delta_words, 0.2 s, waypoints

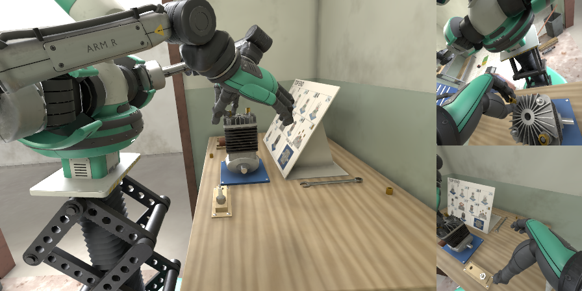R 51 97 473, -8 82 57, 99 0 14, 96, tips 15 -17 120, 21 111 121, 4 111 122, -13 112 119, -28 109 99. L 21 132 743, 0 100 0, 91 0 42, 7, tips 14 -34 125, 24 -56 126, 6 -55 125, -10 -42 58, -22 -41 52. Base. Camera 347, -3 30 95, 100 9 0

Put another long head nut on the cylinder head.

R right 0t500500500i500501499m500499501l500500501 L down 2 close 7t502496499i499503499m500499500r500501504l501501503 B500500500
